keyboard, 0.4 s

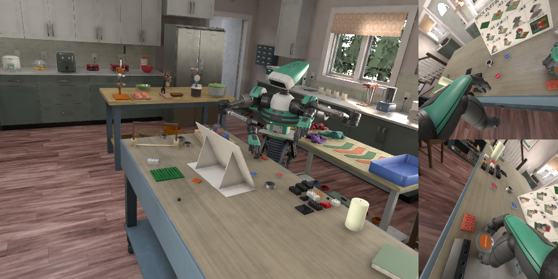R 364 754 1824, -1 100 0, 18 0 -98, 47, tips 15 15 124, 24 77 125, 6 77 126, -10 40 66, -22 39 59. L 595 577 1716, 0 100 1, 54 -1 84, 65, tips 15 -7 124, 24 -86 126, 6 -87 125, -10 -41 66, -21 -39 60. Base. Camera 770, 3 34 94, 100 -8 0

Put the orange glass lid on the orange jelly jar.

R> x18 thumb 2 25 -6 index -1 -13 -2 middle 0 -12 -3 ring 0 0 -5 little 1 1 -3
